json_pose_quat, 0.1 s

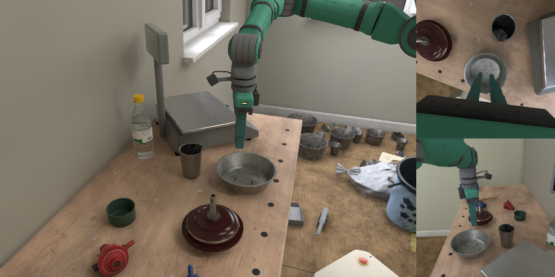R 217 514 150, 0 0 -100, 86 -52 0, 21. Camera -455 1011 637, 75 -43 -50, -50 -87 1
{"arm": {"position": [0.217, 0.514, 0.150], "rotation": [0.001, 0.871, 0.491, 0.001], "gripper": 0.021}}

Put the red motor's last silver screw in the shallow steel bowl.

{"arm": {"position": [0.217, 0.515, 0.153], "rotation": [0.002, 0.871, 0.491, 0.000]}}
